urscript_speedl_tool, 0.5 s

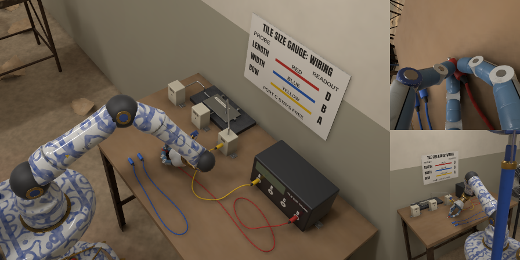R -92 1150 956, -54 56 63, 36 83 -43, 7, tips 0 -9 146, 13 4 147, -12 4 147. Base. Camera 1166, 1 73 68, 100 -1 0

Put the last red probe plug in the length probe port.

speedl(in_tool([0.000, -0.021, -0.015, 0.00, 0.00, 0.00]), a=5)
rq_move(255)
set_thumb([0.000, 0.000, 0.000])
set_index([-0.003, -0.002, -0.001])
set_middle([0.003, -0.001, -0.002])
set_base([0.000, 0.000, 0.000])
